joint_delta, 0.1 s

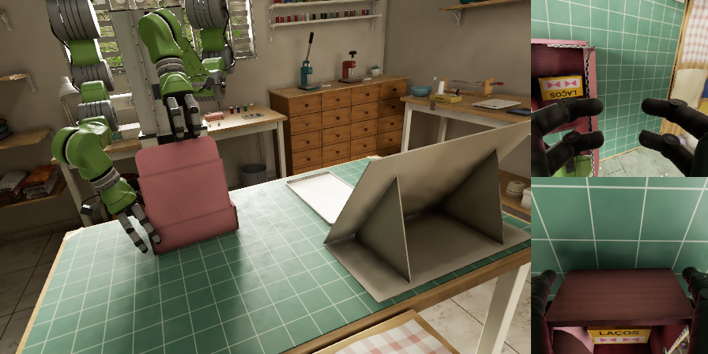R joints -5 -4 43 57 160 119 -42, 492 -76 43, -5 34 -94, -99 -14 0, 126, tips 19 -74 147, 18 74 146, -18 77 144, -18 -78 145. L joints -23 -17 71 73 118 133 -24, 527 69 262, 42 6 -91, 90 13 43, 34, tips 18 28 131, 18 -23 127, -18 -23 128, -18 28 130. Torso joints 833. Base. Camera 1206 88 453, -89 19 -41, 25 96 -9

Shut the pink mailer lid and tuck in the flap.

R498491493508507479509500t500500500i500499500m500457510r500542510 L490475458537522457542512t500500500i500487507m500487507r500500500 T498 B500500500
